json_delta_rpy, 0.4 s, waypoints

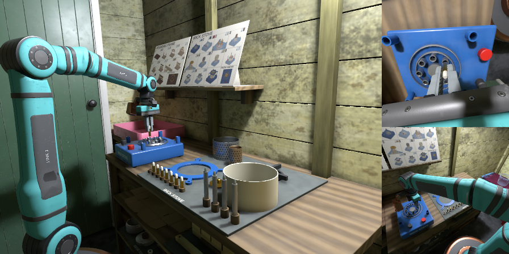R 557 248 161, 0 -1 -100, -99 -17 0, 11. Camera 25 -885 391, 56 81 -18, 82 -58 -4

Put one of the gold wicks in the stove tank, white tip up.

{"arm": {"position": {"x": 32.0, "y": 82.4, "z": -9.4}, "rotation": {"roll": 0.4, "pitch": -0.1, "yaw": 0.1}, "grip": 0.07}}
